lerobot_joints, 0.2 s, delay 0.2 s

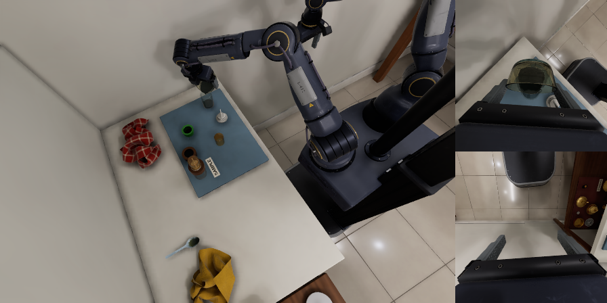R joints -26 34 8 90 -23 70 43, 445 -21 970, 0 0 -100, 0 100 0, 110. L joints -10 52 -68 63 51 80 78, 583 382 937, 18 -26 -95, -82 -58 0, 95. Torso joints 458. Base. Camera -77 616 1667, 41 -17 -90, -54 -83 -9
{"right_j1.pos": -25.7, "right_j2.pos": 33.6, "right_j3.pos": 8.2, "right_j4.pos": 89.5, "right_j5.pos": -22.7, "right_j6.pos": 70.1, "right_j7.pos": 43.2, "right_grip.pos": 100, "left_j1.pos": -10.3, "left_j2.pos": 51.8, "left_j3.pos": -68.1, "left_j4.pos": 63.1, "left_j5.pos": 51.1, "left_j6.pos": 80.3, "left_j7.pos": 77.6, "left_grip.pos": 86, "t1.pos": 457.9, "forward.pos": 0.0, "left.pos": 0.0, "turn_left.pos": 0.0}

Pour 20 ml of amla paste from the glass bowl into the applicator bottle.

{"right_j1.pos": -25.6, "right_j2.pos": 33.6, "right_j3.pos": 8.2, "right_j4.pos": 89.5, "right_j5.pos": -22.7, "right_j6.pos": 70.1, "right_j7.pos": 43.2, "right_grip.pos": 100, "left_j1.pos": -9.1, "left_j2.pos": 50.2, "left_j3.pos": -66.6, "left_j4.pos": 64.8, "left_j5.pos": 53.0, "left_j6.pos": 79.8, "left_j7.pos": 75.3, "left_grip.pos": 76, "t1.pos": 457.9, "forward.pos": 0.0, "left.pos": 0.0, "turn_left.pos": 0.0}
